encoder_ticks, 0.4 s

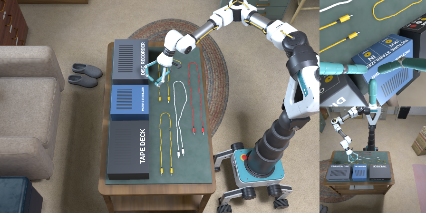R joints 60 64 -71 101 80 -52 1, 658 -309 136, 40 37 -84, 73 43 53, 21, tips 0 -17 168, 15 8 167, -15 8 167. Torso joints 435. Base. Camera 778 775 1785, -7 -50 -86, -99 11 2
2729,2776,1244,3195,2962,1459,2061,21,0,-17,168,15,8,167,-15,8,167,435,0,0,2048

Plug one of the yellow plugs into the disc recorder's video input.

2739,2759,1265,3148,3083,1264,2077,21,0,-17,167,15,9,167,-15,9,167,434,0,0,2048
